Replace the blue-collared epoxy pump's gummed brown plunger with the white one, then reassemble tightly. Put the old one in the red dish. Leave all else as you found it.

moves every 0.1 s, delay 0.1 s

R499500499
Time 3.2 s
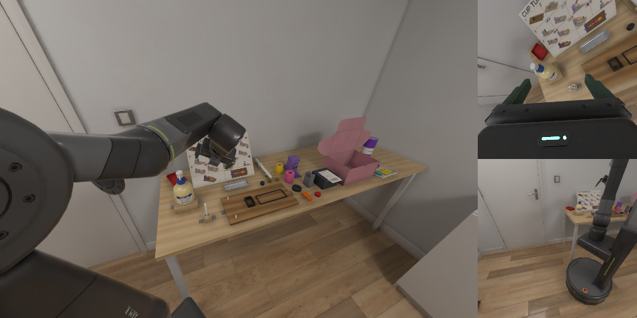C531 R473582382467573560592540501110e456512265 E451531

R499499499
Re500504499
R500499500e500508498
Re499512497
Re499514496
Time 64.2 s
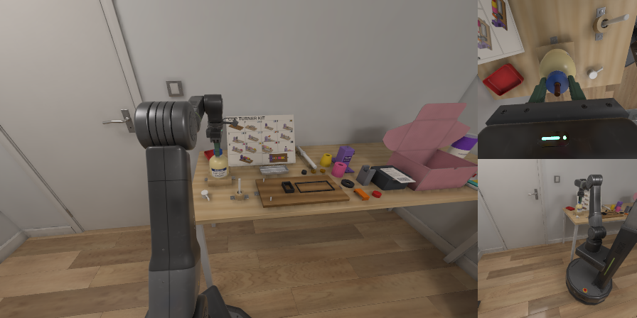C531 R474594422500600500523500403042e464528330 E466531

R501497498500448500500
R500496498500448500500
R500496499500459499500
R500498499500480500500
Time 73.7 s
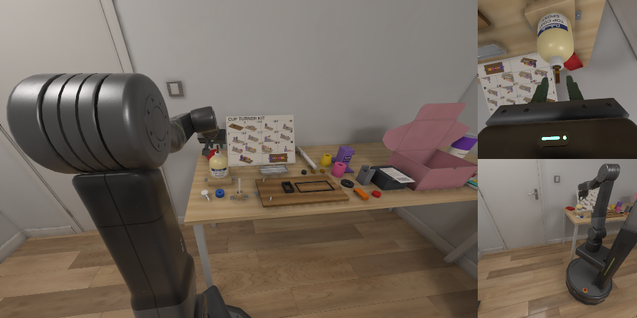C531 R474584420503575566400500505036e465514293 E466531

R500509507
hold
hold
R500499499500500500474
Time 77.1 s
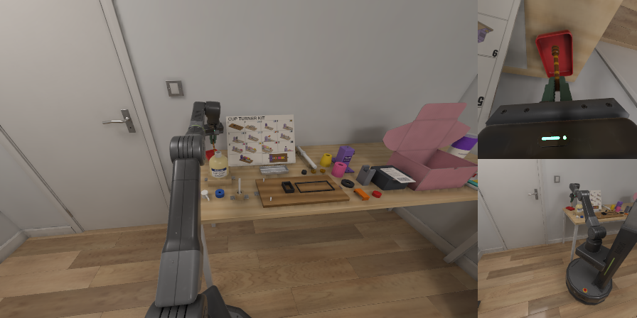C531 R459605475486594531409500459008e459560364 E466531

hold
hold
R500508498500500500508
R501517497
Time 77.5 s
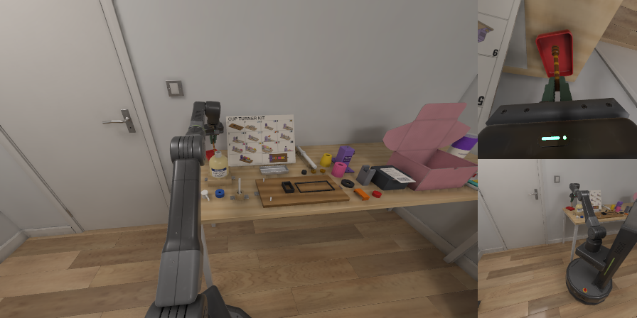C531 R459605475486594531409500459008e459560364 E466531

R501520498
R500517499501500500500
R498514503503500501500
R496509507505500502500
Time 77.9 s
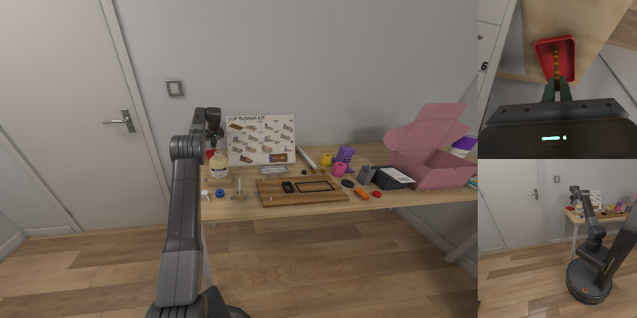C531 R459614475486594532409500459009e460559363 E466531

R494509510507500503508
R493511513508500504500
R494511512508500504500
R495510510507500504500
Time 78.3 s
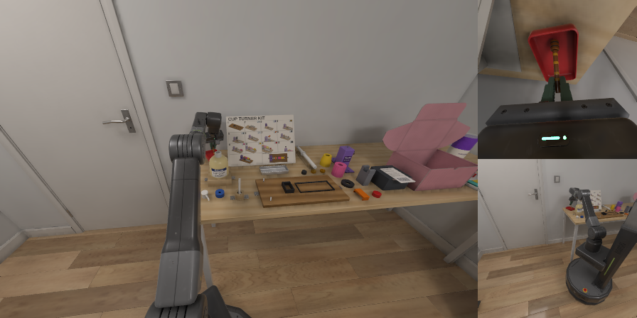C531 R457617480482589542409500459010e460559363 E466531

R495509509507500503500
R496509509507500503500
R496510508507500503500
R496510507508500503500
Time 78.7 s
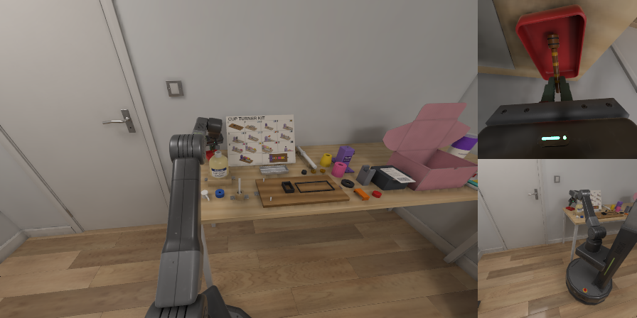C531 R455621484478584550409500459010e460559363 E466531

R496510506507500503500
R498508504506500503500
R502503496
R505499488
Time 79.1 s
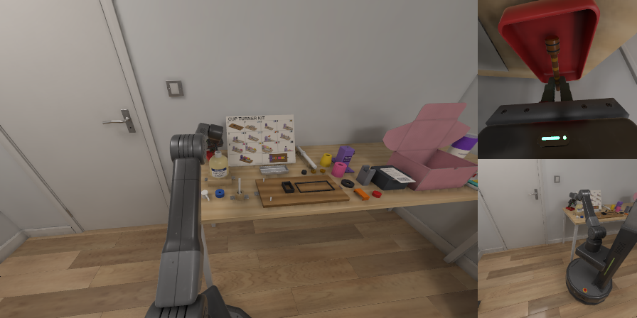C531 R454626487474577558409500459010e460559363 E466531

R503502491501500500500
R499509498
R498511502
R498510502
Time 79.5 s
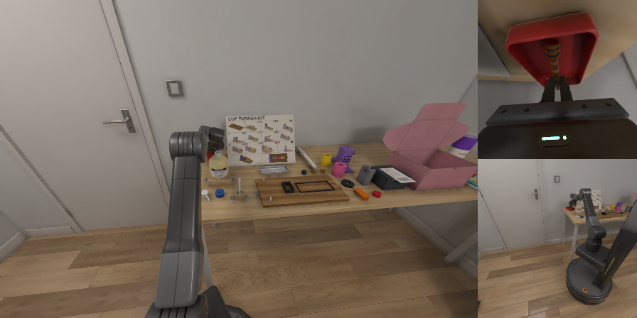C531 R455628485474577559409500459010e461556361 E466531

R499505500
hold
hold
hold
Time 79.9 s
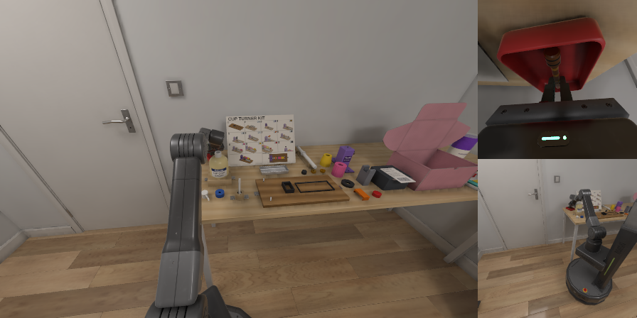C531 R455631485474577559409500459009e461558362 E466531

hold
R500499499500500500513
hold
hold
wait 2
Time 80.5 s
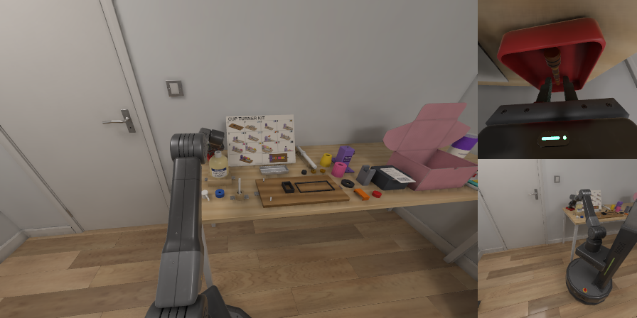C531 R455631485474577559409500459022e461558362 E466531

hold
R500487498
R501475496
R504466493
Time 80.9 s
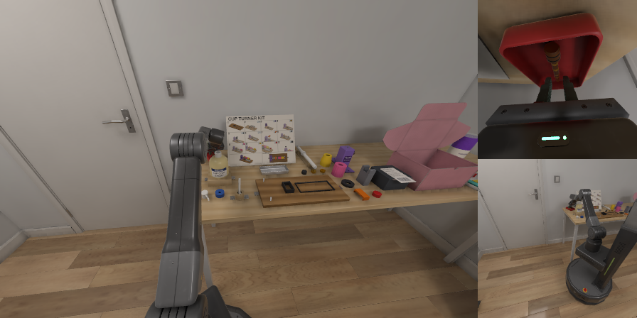C531 R455626485474577559409500459022e461556361 E466531

R507463491500502500503
R514460484499505500500
R522462476498507500506
R529467470498508499500
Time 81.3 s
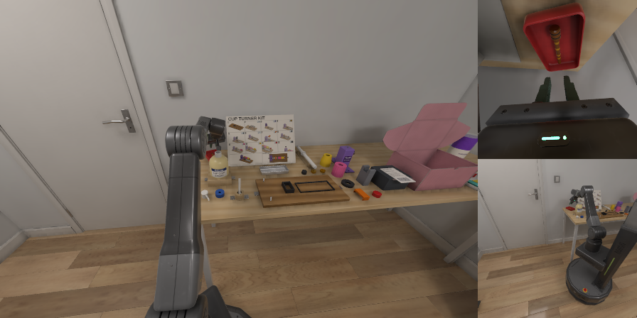C531 R461610478477577559406500465028e463546353 E466531

R531474465498509499500
R532480461498509500500
R531483459498509500505
R531487457498510499500
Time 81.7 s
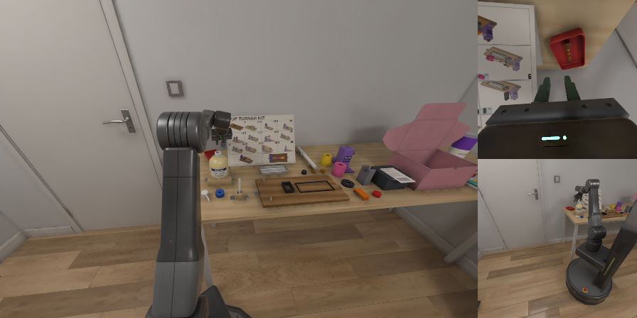C531 R475600462486579560402499478033e467533338 E466531

R528491455498510499500
R527494454499510500500
R525495452499509500505
R522497451499509499500
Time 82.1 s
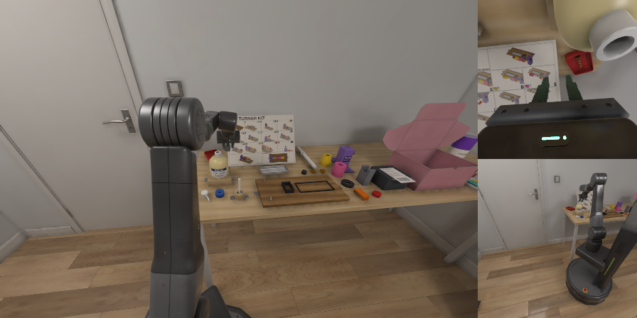C531 R487598442495580560400499493038e469523321 E466531

R520499450499510499500
R517501449500510500500
R515502448500510500500
R513504448500509499500
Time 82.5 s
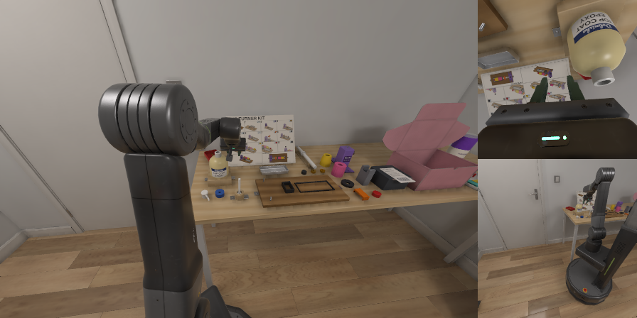C531 R495598420504580560400499508038e469516303 E466531

R511505448500509499500
R508506448501510500500
R504507448501510500500
R501507452500508499500
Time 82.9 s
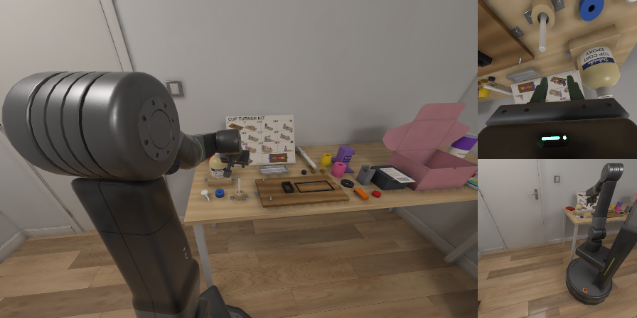C531 R499601398513579560403500522038e468513284 E466531

R499507459500506499500
R499506472
R499503484500501500500
R499502492
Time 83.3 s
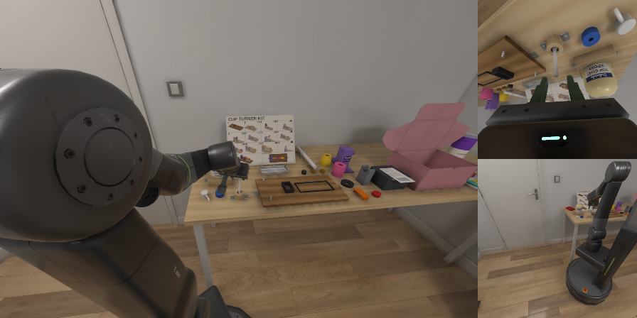C531 R499603385517579559404500527038e467512274 E466531

R499501495
R499500496500501500500
R499500497
R499501498
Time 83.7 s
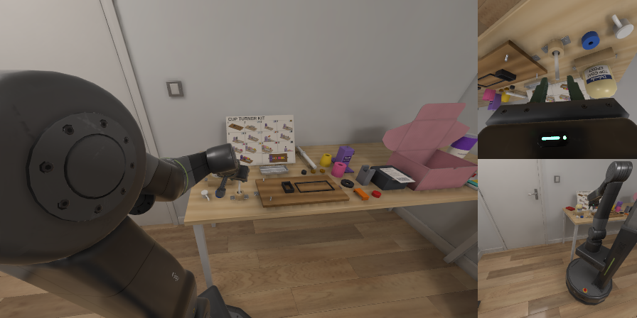C531 R499604383518579559404500529038e467512271 E466531

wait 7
R500500500
hold
hold
R502509507500500500493
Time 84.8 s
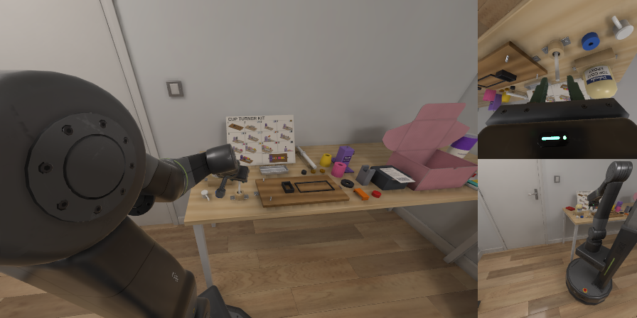C531 R499604383518579559404500529038e467512271 E466531

R504517514500500500488
R504519516
R503516513
R502509507
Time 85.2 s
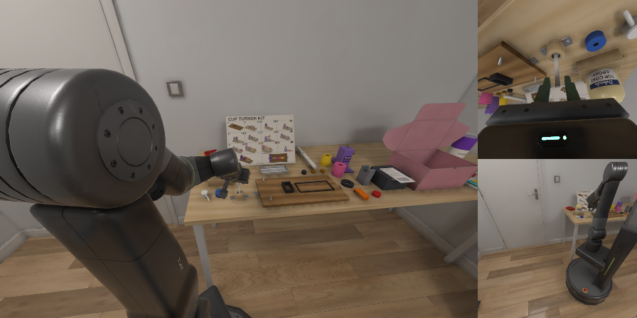C531 R500611389518579559404500529026e468513282 E466531

hold
hold
R499499499500499500474
hold
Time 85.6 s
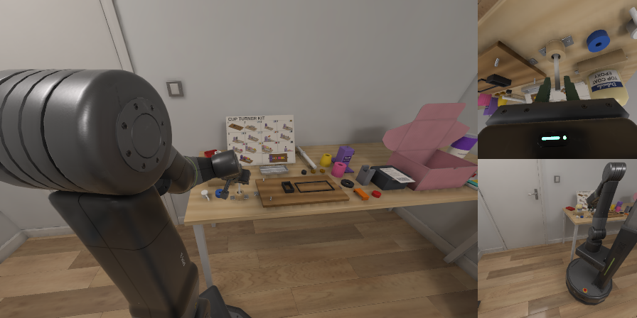C531 R501612389517579559404500528009e468513283 E466531

R500500500500500500500
hold
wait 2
R499489499
R499478500
